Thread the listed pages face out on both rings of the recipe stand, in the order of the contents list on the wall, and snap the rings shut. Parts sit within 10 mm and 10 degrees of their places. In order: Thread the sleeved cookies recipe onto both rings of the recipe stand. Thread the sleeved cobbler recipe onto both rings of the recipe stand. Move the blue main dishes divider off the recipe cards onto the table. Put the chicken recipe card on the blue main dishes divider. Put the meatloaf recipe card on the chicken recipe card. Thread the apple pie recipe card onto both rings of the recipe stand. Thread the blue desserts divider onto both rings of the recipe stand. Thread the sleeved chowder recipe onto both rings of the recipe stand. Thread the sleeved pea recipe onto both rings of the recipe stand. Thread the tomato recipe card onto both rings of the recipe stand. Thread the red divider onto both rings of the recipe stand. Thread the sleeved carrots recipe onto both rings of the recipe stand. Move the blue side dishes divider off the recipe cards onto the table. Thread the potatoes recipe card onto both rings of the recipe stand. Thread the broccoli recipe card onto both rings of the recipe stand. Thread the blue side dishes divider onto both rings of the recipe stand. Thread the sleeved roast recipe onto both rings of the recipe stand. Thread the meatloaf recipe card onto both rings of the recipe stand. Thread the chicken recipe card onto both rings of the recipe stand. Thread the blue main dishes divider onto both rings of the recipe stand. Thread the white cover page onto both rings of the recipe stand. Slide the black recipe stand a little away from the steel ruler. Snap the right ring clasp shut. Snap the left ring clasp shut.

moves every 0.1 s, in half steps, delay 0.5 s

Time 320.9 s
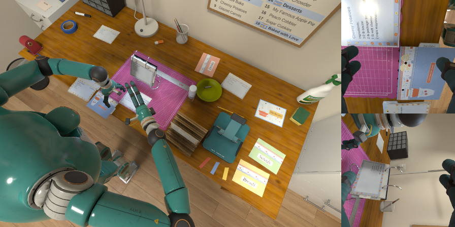C570 R457667333453515587502402518120t500431645i512568647m488568646e503639213 L421719357499600499444499417109t500564646i512438647m488438647e349668374

hold
hold
L500500500500500500500
hold
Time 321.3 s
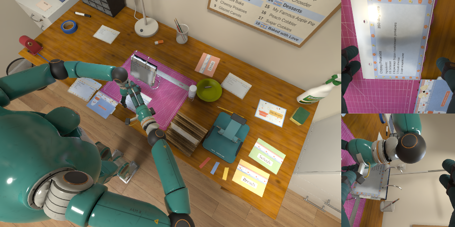C570 R458668333453515587502402518120t500431645i512568647m488568646e503639213 L440723357500600500445500416109t500564646i512438647m488438647e366666367

L500502502t500498500i500501500m500501500
L501514504t500496500i500502500
L503528505500498500500t500499500i500501500
L503532503t500498500i500501500m500501500
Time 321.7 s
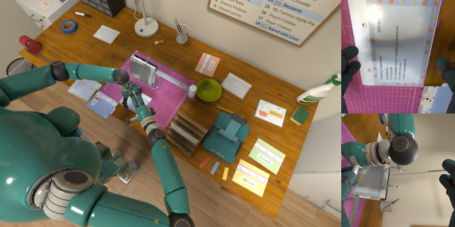C570 R457667333453515587502402518120t500431645i512568647m488568646e503639213 L441727357500600500445500417109t500564646i512438647m488438647e366668366

L503530503502498500500t500501500
L500522502t500498500i500502500m500501500
L500512500t500494501i500505501m500504501
Lt500501500i500499500m500500499
hold
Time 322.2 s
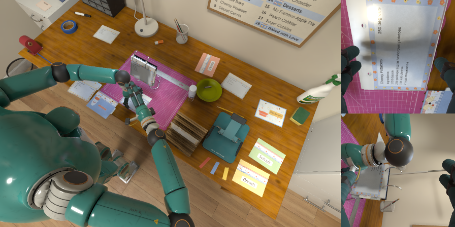C570 R457668333453515587502402518120t500431645i512568647m488568646e503639213 L441730358500600500446500416105t500561646i512439647m488439647e367669365

Lt500502499
hold
hold
L498506499t500492500i500507500m500510501
